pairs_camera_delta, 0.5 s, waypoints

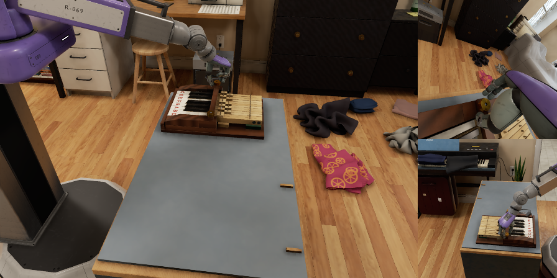R 33 -233 1224, 0 80 60, 78 -38 50, 37, tips 15 22 122, 24 73 123, 7 74 123, -9 32 78, -18 32 70. Base. Camera 663, 0 -79 -61

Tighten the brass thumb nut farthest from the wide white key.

position x=+0 y=-1 z=+1 rotation rx=+0.7 ry=-45.6 rz=-35.0 grip=+1 thumb thumb_x=+0 thumb_y=+0 thumb_z=+0 index index_x=+0 index_y=+0 index_z=+0 middle middle_x=+0 middle_y=+0 middle_z=+0 ring ring_x=+0 ring_y=-1 ring_z=-1 little little_x=+0 little_y=+0 little_z=+0
